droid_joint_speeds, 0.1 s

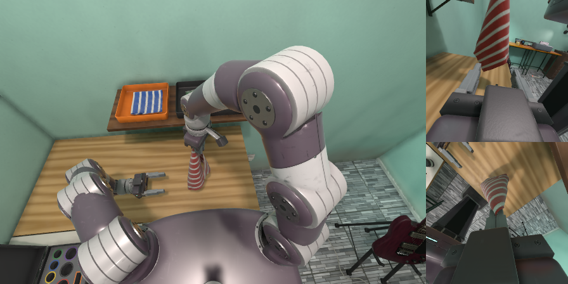R joints -33 18 5 115 0 39 -26, 364 7 1169, 3 2 -100, 86 -52 2, 5. L joints 38 95 19 57 -127 -97 7, 353 192 925, 0 -100 3, -100 0 0, 69. Torso joints 866. Base. Head -6 56. Camera 13 -5 1730, 55 -6 -83, -10 -99 0

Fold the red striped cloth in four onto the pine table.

[0.03, -0.01, 0.01, -0.01, 0.02, -0.02, 0.63, 0.97, 0.00, 0.00, 0.00, 0.01, 0.00, 0.00, 0.00, 0.27, 0.000, 0.000, 0.000, 0.00, 0.00, 0.00]
